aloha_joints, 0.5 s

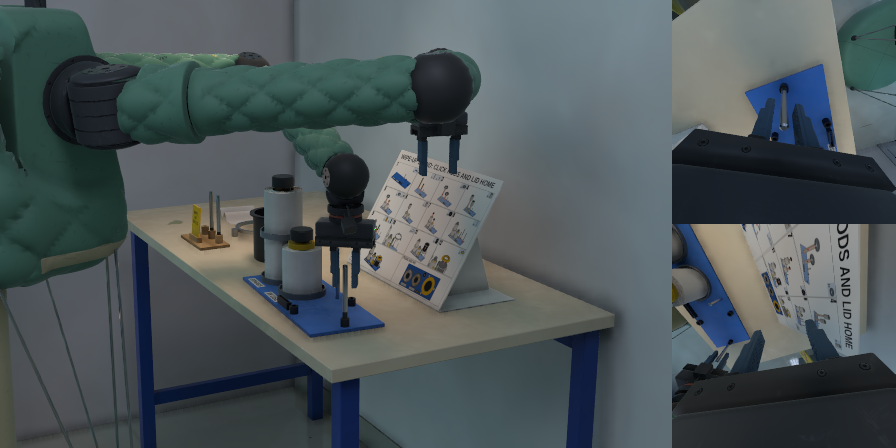R joints 98 52 -98 101 -86 87 -23, 801 -300 282, 0 0 -100, 95 -32 0, 58. L joints 90 -8 -106 98 87 -75 -32, 511 -345 103, 0 0 -100, -66 75 0, 26. Torso joints 679. Base. Camera -720 -1828 697, 61 75 -24, 78 -63 0
[1.563, -0.143, -1.849, 1.707, 1.513, -1.301, -0.561, 0.24, 1.718, 0.902, -1.711, 1.759, -1.498, 1.527, -0.395, 0.53, 0.679, 0.000, 0.000, 0.000]

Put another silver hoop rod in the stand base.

[1.621, -0.108, -1.788, 1.763, 1.566, -1.346, -0.554, 0.24, 1.716, 0.901, -1.712, 1.760, -1.500, 1.525, -0.394, 0.53, 0.681, 0.000, 0.000, 0.000]
